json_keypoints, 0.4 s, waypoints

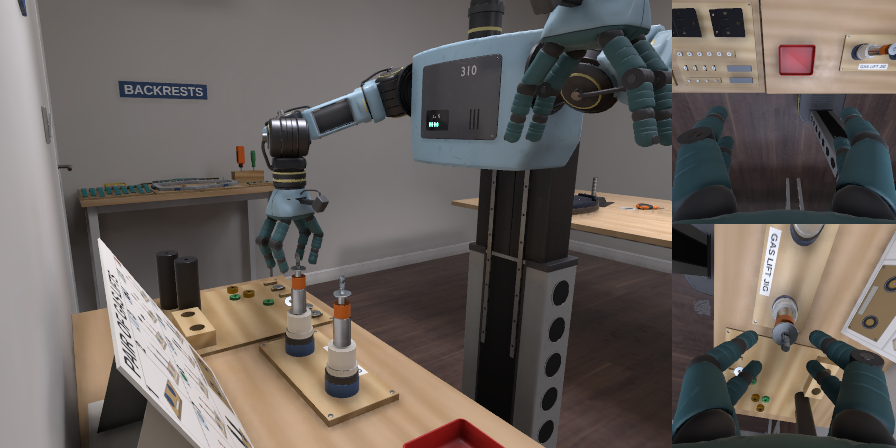R 423 -90 179, 0 0 -100, 96 27 0, 52, tips 19 -34 131, 19 34 131, -19 33 131, -19 -33 131. L 321 372 412, 0 0 -100, 0 -100 0, 112, tips 19 66 131, 19 -66 131, -19 -66 131, -19 66 131. Base. Camera 758 632 416, -50 -84 -21, -86 51 0
{"right": {"points": [423.6, -90.5, 298.7, 388.9, -100.0, 178.8, 457.9, -80.8, 178.7], "thumb": [19.0, -34.1, 131.2], "index": [18.6, 33.7, 131.0], "middle": [-18.6, 33.3, 130.9], "ring": [-18.6, -33.3, 131.0]}, "left": {"points": [320.8, 371.7, 532.0, 320.6, 305.7, 412.1, 320.7, 437.4, 412.0], "thumb": [18.6, 66.1, 131.1], "index": [18.6, -66.1, 131.0], "middle": [-18.6, -66.1, 131.0], "ring": [-18.6, 66.1, 131.0]}, "base": [0.0, 0.0, 0.000]}

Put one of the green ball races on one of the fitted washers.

{"right": {"points": [418.8, -127.2, 314.6, 383.8, -136.5, 194.7, 453.2, -117.3, 194.6], "thumb": [19.0, -34.0, 131.2], "index": [18.6, 34.4, 130.8], "middle": [-18.6, 33.7, 130.8], "ring": [-18.6, -34.1, 130.9]}, "left": {"points": [321.0, 371.7, 531.9, 320.7, 305.7, 412.0, 320.8, 437.4, 411.8]}, "base": [-0.1, -0.2, 0.000]}
